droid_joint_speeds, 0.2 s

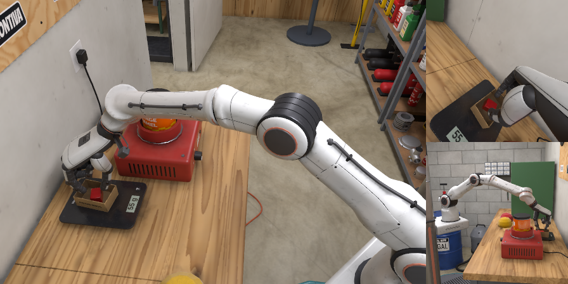R joints 67 53 56 -133 -54 137, 468 -696 958, 1 0 -100, 89 -46 1, 20, tips 21 38 176, 21 96 178, 9 61 103, -14 58 90, -31 56 81. Torso joints 538. Camera 588 4 1705, -46 -58 -68, -78 62 1

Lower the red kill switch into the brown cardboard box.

[0.00, -0.18, -0.07, -0.05, -0.26, 0.26, 0.86, 0.000, 0.000, 0.000, 0.000, 0.000, 0.000, 0.000, 0.001, 0.006, 0.000, 0.000, 0.013, 0.002, -0.001, 0.006, 0.000]
